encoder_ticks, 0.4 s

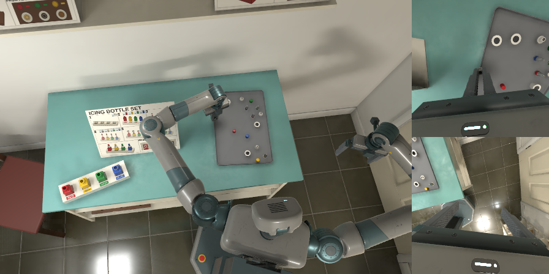R joints 115 58 -86 116 -66 107 -118, 481 -320 320, 0 0 -100, 0 -100 0, 128. L joints 82 53 -83 101 -95 91 -91, 608 331 70, 1 0 -100, 65 -76 0, 13. Torso joints 647. Base. Camera -121 212 1659, 36 8 -93, 27 -96 2
3356,2710,1074,3367,1294,3261,703,128,2980,2647,1103,3201,964,3085,1011,13,647,0,0,2048

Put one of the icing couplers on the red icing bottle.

3355,2710,1073,3367,1293,3260,703,128,2972,2806,1118,3404,992,3094,1122,0,648,0,0,2048
